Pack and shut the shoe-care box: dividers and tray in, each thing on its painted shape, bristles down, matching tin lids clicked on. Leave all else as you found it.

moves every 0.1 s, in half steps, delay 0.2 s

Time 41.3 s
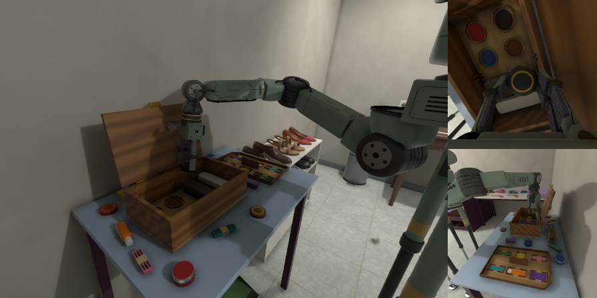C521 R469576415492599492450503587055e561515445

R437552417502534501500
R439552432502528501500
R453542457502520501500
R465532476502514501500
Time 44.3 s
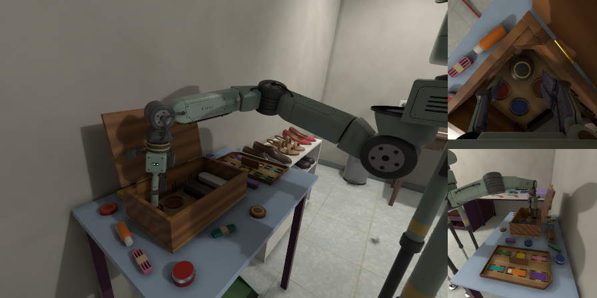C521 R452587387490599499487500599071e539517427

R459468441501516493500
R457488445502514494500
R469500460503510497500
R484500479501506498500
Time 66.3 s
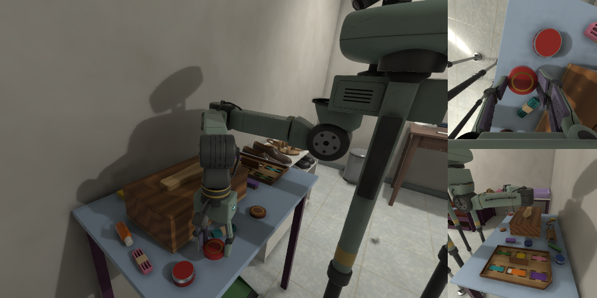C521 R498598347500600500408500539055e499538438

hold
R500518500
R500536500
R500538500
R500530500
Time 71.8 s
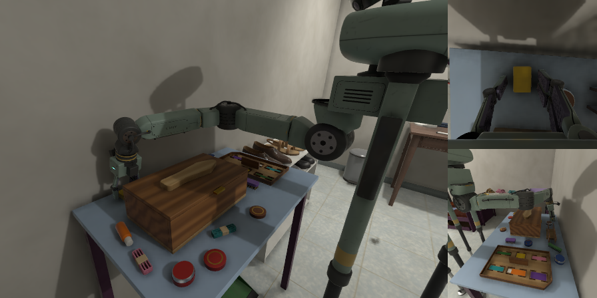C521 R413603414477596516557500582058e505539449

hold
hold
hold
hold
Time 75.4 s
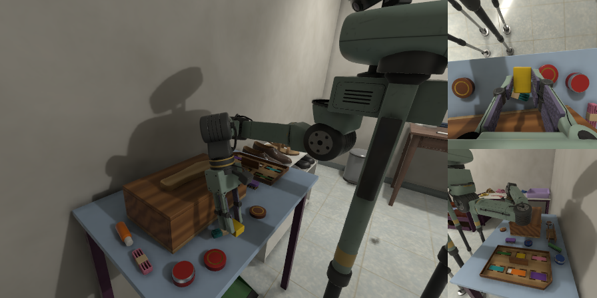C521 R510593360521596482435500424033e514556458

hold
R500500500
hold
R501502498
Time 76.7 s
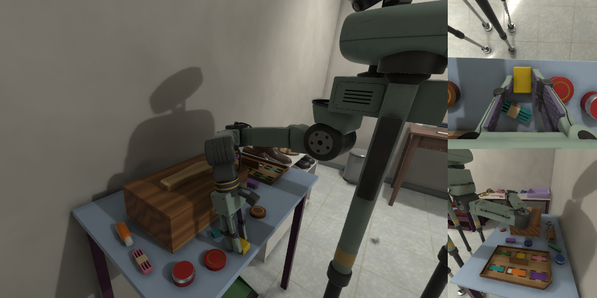C521 R513603359522596483439500421033e515561457

hold
hold
hold
hold
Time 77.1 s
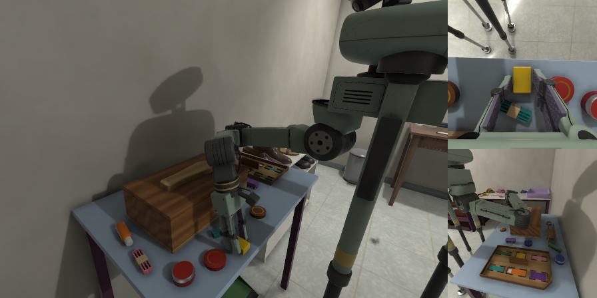C521 R512604359522596483439500421039e515561457

R493470505500500500510
R485440511e496478502
R479436516499502502500e500472506
R475442520500506503500e504468511
R463432531502512504500
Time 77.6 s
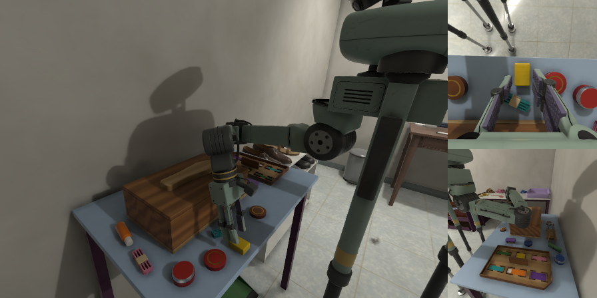C521 R510595361522596483439500421039e515559457

R452418541503516505513
R443414548503518508500e523414528
R433420553503518508513e529410528
R423438563505522507500e533428526
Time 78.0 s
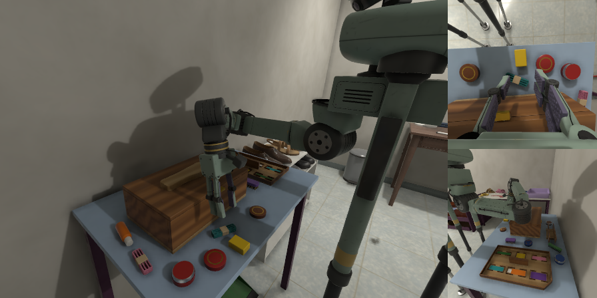C521 R500577370515597482430498428052e518544462

R415460569506524505512e534436521
R409478572507526504500e527452515
R411488574507528504512
R409498575510528503500
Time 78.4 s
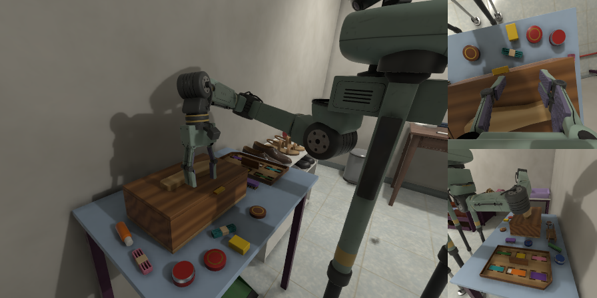C521 R482567384508598484419497442068e525530467

R407504578510526503507
R405508577510526501500
R405510577510528501500
R407516575510530503500
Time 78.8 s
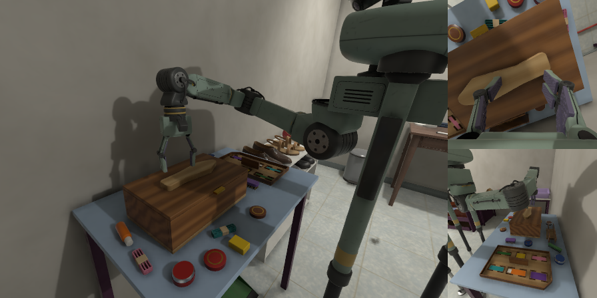C521 R464567399505599488410499457078e525528467

R409522575510530503500
R415532572510532501500
R421544564509532502500
R440560549507532504500
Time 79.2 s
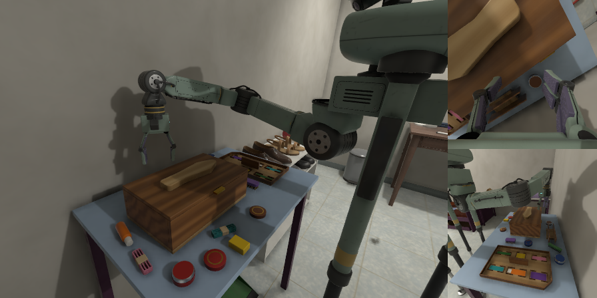C521 R442571417503600495402502481078e519527461

R460572534507534504500
R477564517507526504500
R488550508506518502500
R495526503
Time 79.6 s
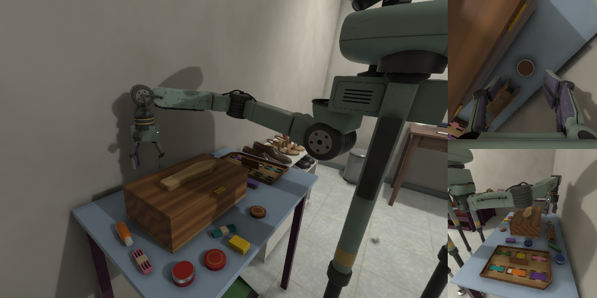C521 R433584425501600499400501504078e516532459

R499510502
R500502500
hold
R500504500
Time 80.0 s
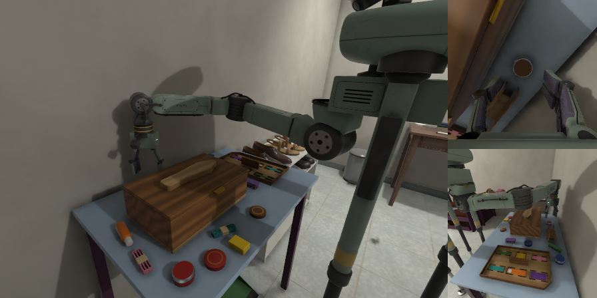C521 R432588426500600500400500508078e515533459

R500522494
R499542492
R498554493499500502500
R498558496
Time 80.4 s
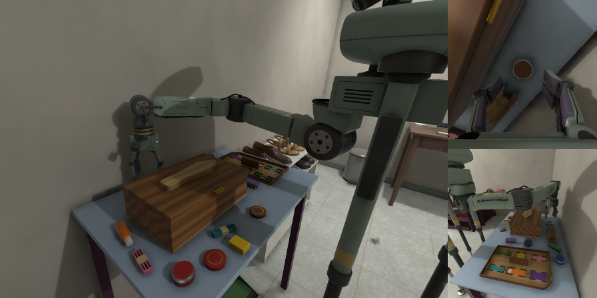C521 R432592425500600500400500508078e515535459

R500548497
R500536497500500500500
R501522498
hold
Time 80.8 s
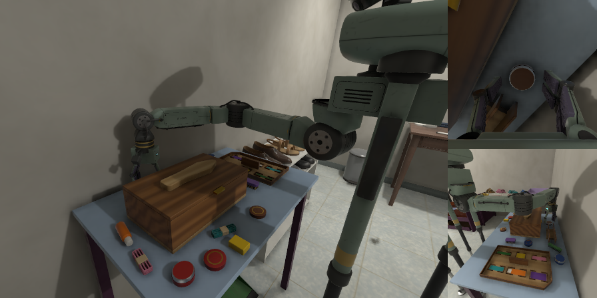C521 R431603424500600500400500508078e515541459

hold
R500498500500500500465
hold
hold
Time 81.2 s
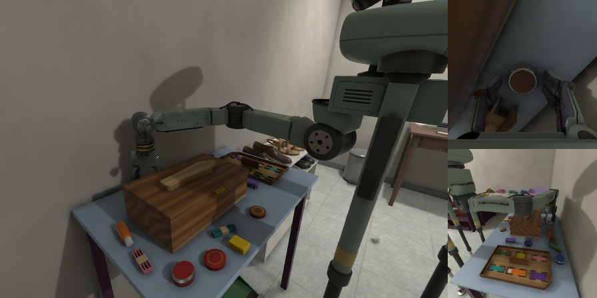C521 R432604424500600500400500508078e515541459

hold
hold
hold
hold
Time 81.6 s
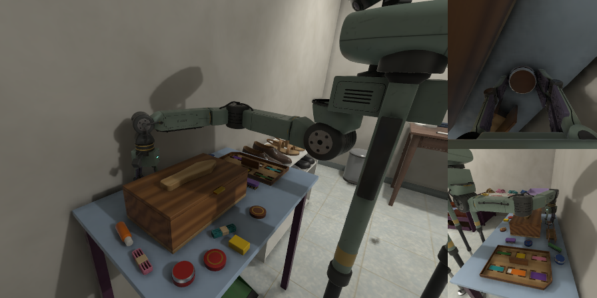C521 R432603424500600500400500508051e515541459

hold
hold
R500502500500500500490
hold
hold
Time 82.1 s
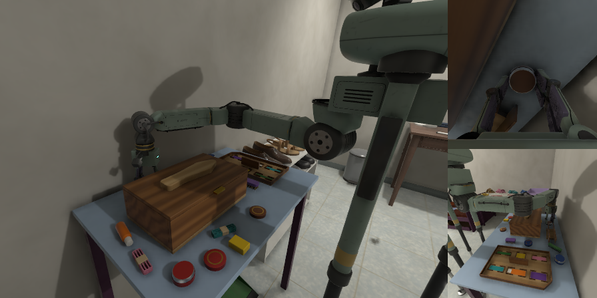C521 R432603424500600500400500508050e515541459

hold
hold
R500484500
R502464501
R508448507500498500500
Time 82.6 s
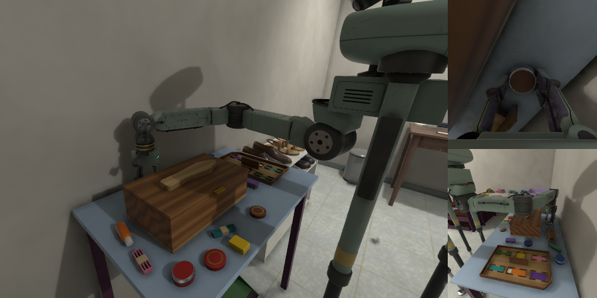C521 R432602424500600500400500508050e515540459

R518440513500496500500
R530424520500494500500
R543412524501492498500e536462526
R553406524501492498500
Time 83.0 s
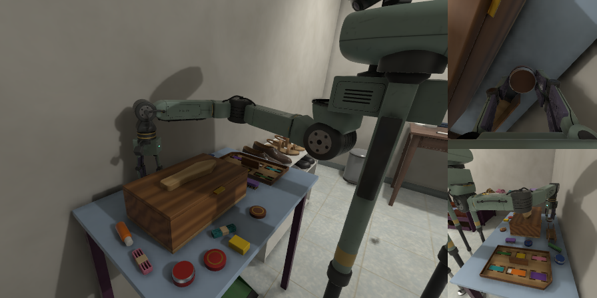C521 R434591426499600500400499506050e517536461

R564410521501490498500
R582428509498490499500
R595444500498492499500e572458536
R593464493500494497500e572450527
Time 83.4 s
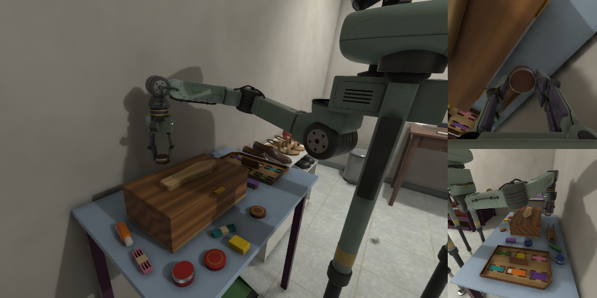C521 R447572430499600501400499499050e526527467

R585478486500496497500
R564488486497498497500
R546494492497498497500
R524498497
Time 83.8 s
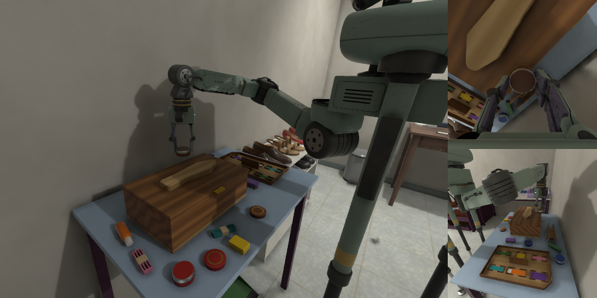C521 R468564428499600500400499495050e544518475

hold
hold
hold
B499500500
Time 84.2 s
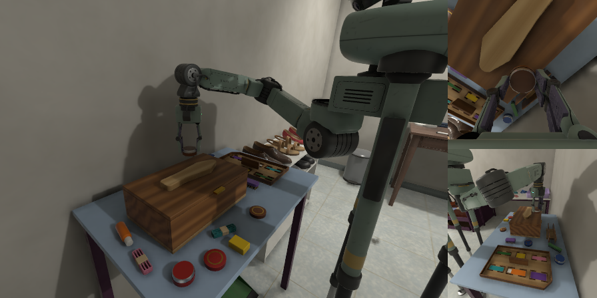C521 R471564428500600499400500494050e546518476

B491497500
B479493500
R504496498 B465489500
B453486500
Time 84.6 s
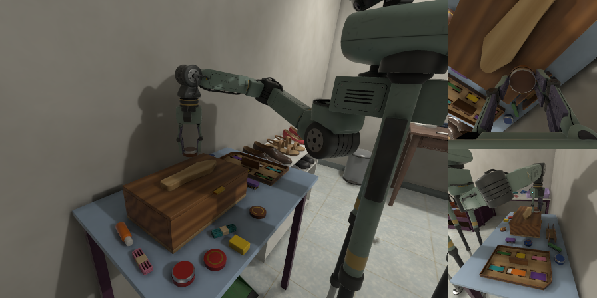C521 R472565427500600499400500494050e547518475

B447484500
B446483500
B449484500
B456487500
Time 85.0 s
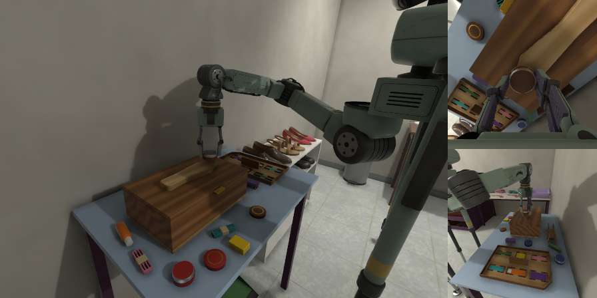C521 R493564419500600499400500494050e565518468

B468491500
B481494500
hold
hold
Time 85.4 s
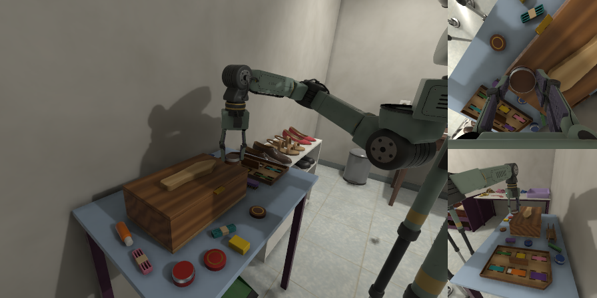C521 R511563411499600500400499494050e586518459

hold
hold
hold
hold
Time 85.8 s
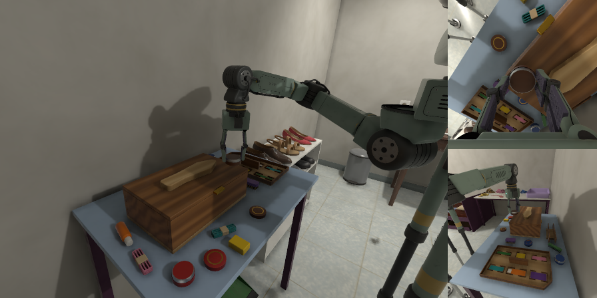C521 R510564412500600499400500494050e585518460

hold
R525508495500498500500
R553518490
R583530489500496500500
R601544489498494499500
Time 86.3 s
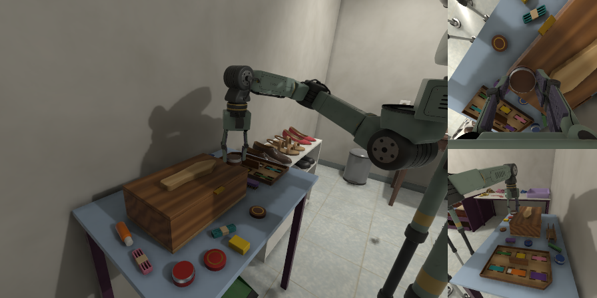C521 R512565411500600499400500493050e587518460

R602564495
R595582505500496497500
R579588512500496497500
R566586515500496497500
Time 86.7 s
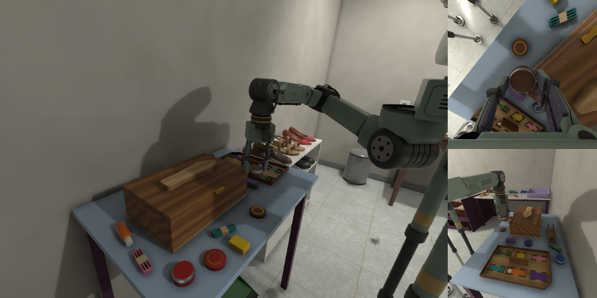C521 R532575409499600500400499490050e603524466

R545566512
R528546508
R513524503
hold
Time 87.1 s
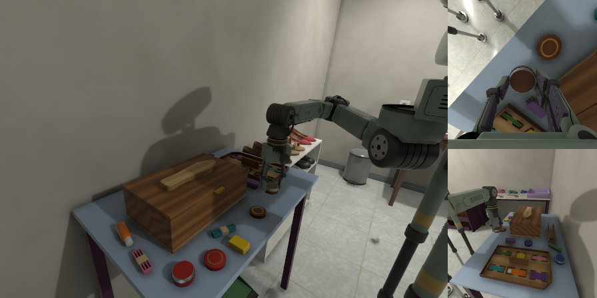C521 R547593412500600499401500488050e618534469

hold
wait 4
R499500502
hold
hold
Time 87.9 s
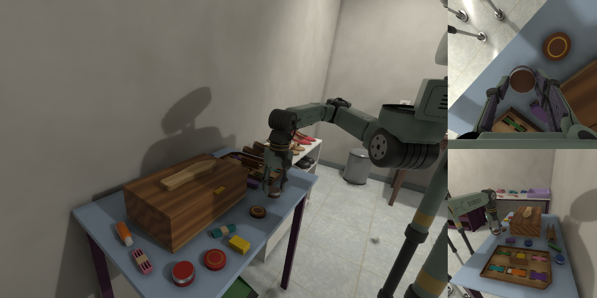C521 R548595412501600500401500488050e618535469

hold
R502518501502498501500
R502536501
R500538500
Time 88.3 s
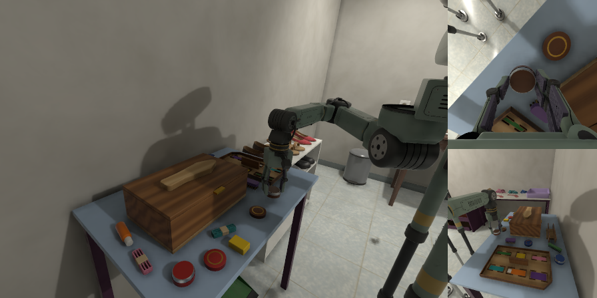C521 R548596413500600500401500488050e618535469

R500530500
R500518500
hold
hold
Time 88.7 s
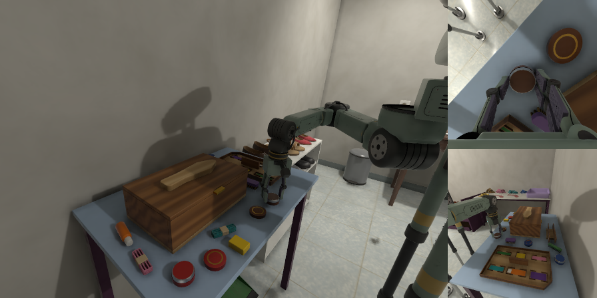C521 R548603413500600500401500487050e619538469

R500500500500500500510
R500500500500500500508
hold
hold
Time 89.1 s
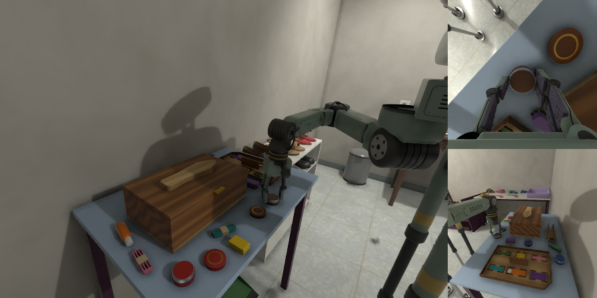C521 R548603413500600500401500487054e619539469

hold
hold
R500478500500500500510
R498458499499502502500
R485454487499510507500
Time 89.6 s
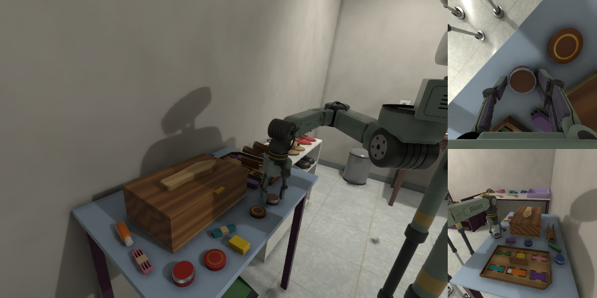C521 R548602413500600500401500487058e619538469

R467460474501520514500
R444458458503530524492
R429452445505540531481e426470492
R418450435507546535500e401460484
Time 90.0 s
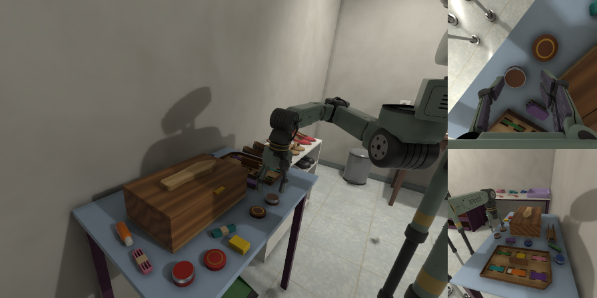C521 R543593409492600501400492498068e616534469

R417452434510548538481e383450471
R424456438513544540500
R432460444516540543500
R439464448519534545500
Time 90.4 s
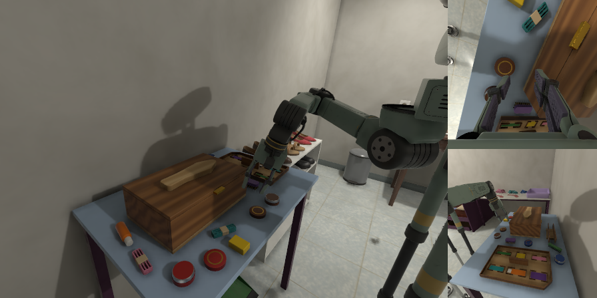C521 R524581394466592517413462531044e589522462

R447470452519528545500
R456478459520522541500
R461486469518518534500
R469492481515512526500
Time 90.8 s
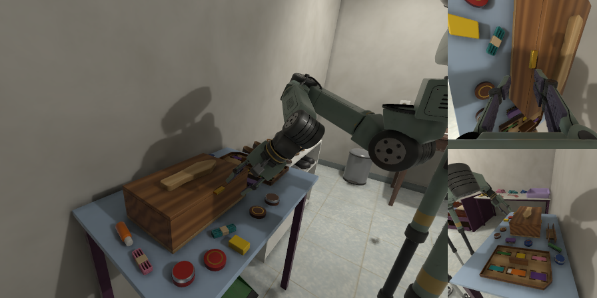C521 R512575383445573540439432540044e565510445

R478498489510508519500
R488500495
hold
R500500500500500500500
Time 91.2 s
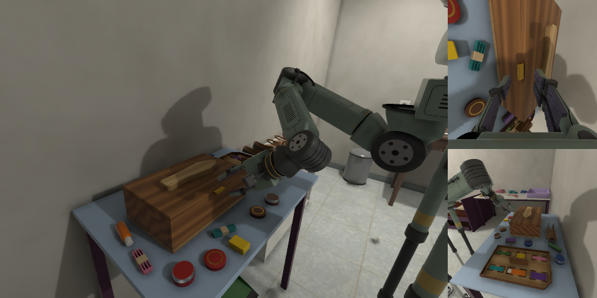C521 R507574380438562549452421538044e557508436

hold
R497502500500500500496
R485514508
R473526516
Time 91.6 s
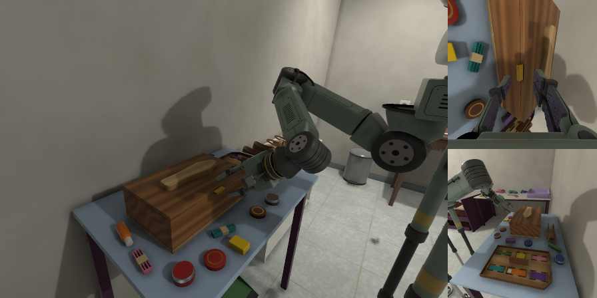C521 R507574380438561549452421538044e556508435

R470528519
R477522517
R488514511
hold
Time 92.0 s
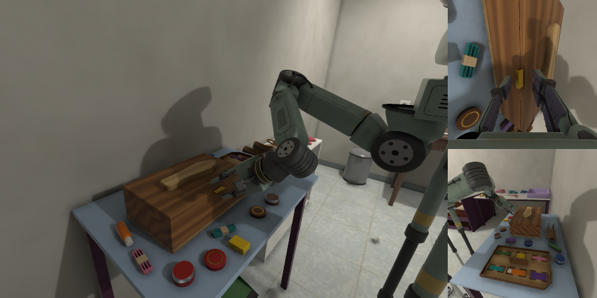C521 R501579384438561549452421538040e556510437

hold
hold
R500500500500500500482
hold
hold
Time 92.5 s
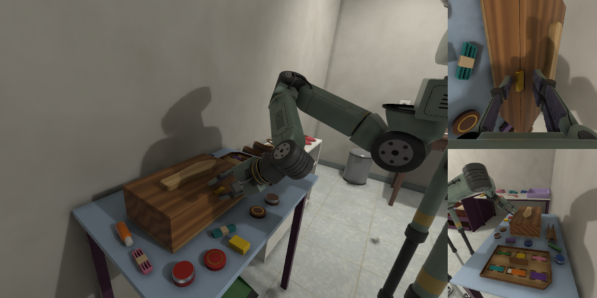C521 R500580384438561549452421538040e556511437

hold
hold
hold
hold
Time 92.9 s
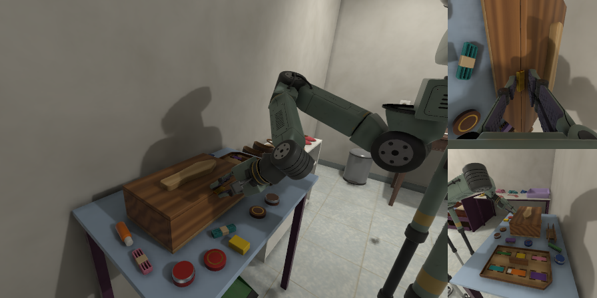C521 R500580384438562549452421538022e556511437

hold
R497478503498500499500
R496456505497500497500
R492436506495500496500
R488428511495500493500
R483424514495500493500e534480519
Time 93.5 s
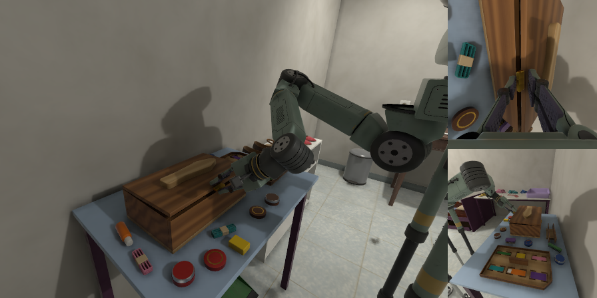C521 R500576385439563548451422539022e559509438

R477422517494500495500e524502518
R471424522494500495500e516518521
R467426527495500493500e514508515
R464428530495500493500e515494507
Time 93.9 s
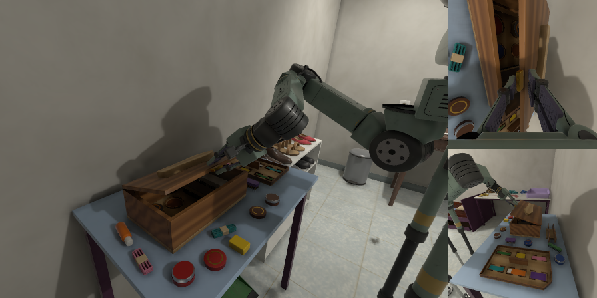C521 R496558387443569544446428543022e566507444

R461432533495500493500
R456436536495502493500
R452440538494502495500
R449446541494500495500
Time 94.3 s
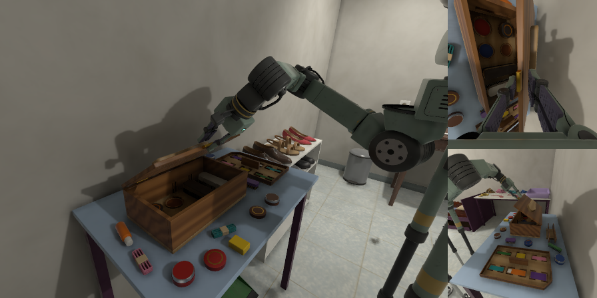C521 R488543394447574541441433546022e569505445

R448450542495498493500
R443458546495500493500
R441464547494500495500
R437470549497500495500
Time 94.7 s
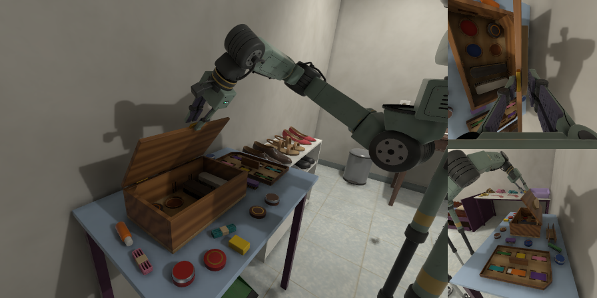C521 R477531403452579538438439549022e567503443

R436478550497500495500
R441486547497500495500
R445494545495500496500
R451498539495500496500
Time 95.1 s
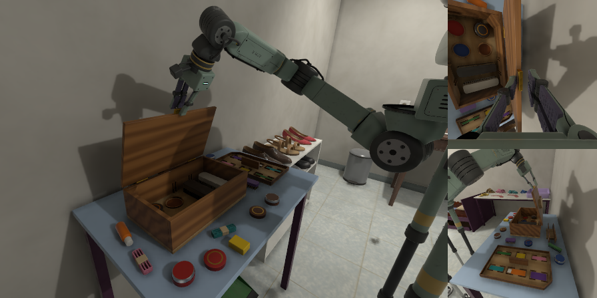C521 R464524413456583534435445552022e562502438

R456502536498500496500
R461504530498500496500
R464504527
R468502525498500499500
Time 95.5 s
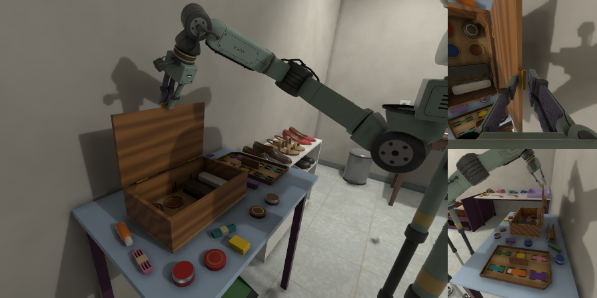C521 R455523421460586531433449553022e558503434

R472504521498500499500
R474504518498500499500
R479504516498500499500
R481504513498500499500
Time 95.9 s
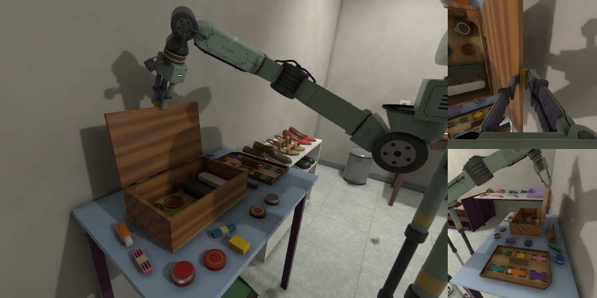C521 R448524426462587530431451554022e553505429

R485504511
hold
R499500502
hold
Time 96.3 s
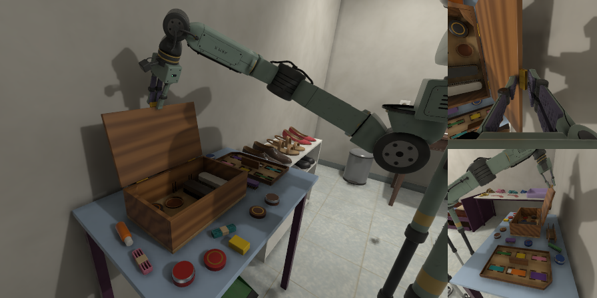C521 R444525429463588529431453555022e549506425

hold
R511470491500500500506
R524446481
R542462473500492497500
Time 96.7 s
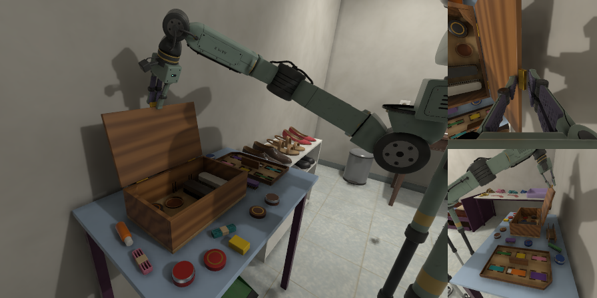C521 R444524429463588529431453555022e549506424

R556504474497484495500e535506554
R570542473492476491500
R585562468492470488512
R595570463492464485500
